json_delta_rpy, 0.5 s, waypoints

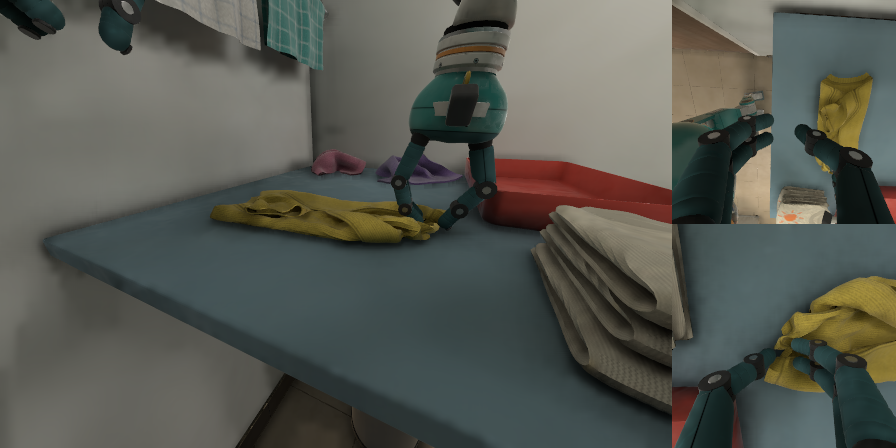R 478 -10 23, 1 5 -100, 5 100 5, 17, tips 0 -18 145, 12 16 146, -12 17 146. L 326 256 194, 1 0 -100, 99 -12 1, 23, tips 0 21 146, 12 -19 147, -12 -19 147. Base. Head 17 23. Camera 191 27 122, 88 27 -39, 29 -96 0

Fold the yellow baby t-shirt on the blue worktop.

{"right": {"position": {"x": -0.8, "y": -4.7, "z": -1.1}, "rotation": {"roll": 0.0, "pitch": 0.0, "yaw": 0.1}, "grip": 0.21, "thumb": {"thumb_x": 0.0, "thumb_y": -4.6, "thumb_z": 0.4}, "index": {"index_x": 0.0, "index_y": 4.9, "index_z": 0.6}, "middle": {"middle_x": 0.0, "middle_y": 3.2, "middle_z": 0.4}}, "left": {"position": {"x": -0.1, "y": 0.2, "z": 0.2}, "thumb": {"thumb_x": 0.0, "thumb_y": 0.0, "thumb_z": 0.1}, "index": {"index_x": 0.0, "index_y": -0.1, "index_z": 0.0}, "middle": {"middle_x": 0.0, "middle_y": -0.3, "middle_z": 0.1}}}
